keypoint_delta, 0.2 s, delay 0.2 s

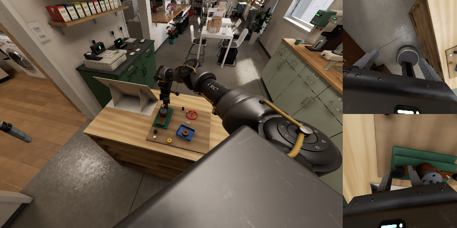R -39 638 628, 0 100 0, 11 0 -99, 42. L -542 351 154, 0 100 0, 82 0 57, 110. Head -35 49. Camera 712, 0 76 65, 100 0 0

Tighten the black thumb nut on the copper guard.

R501500500452499472544500529 L500500500
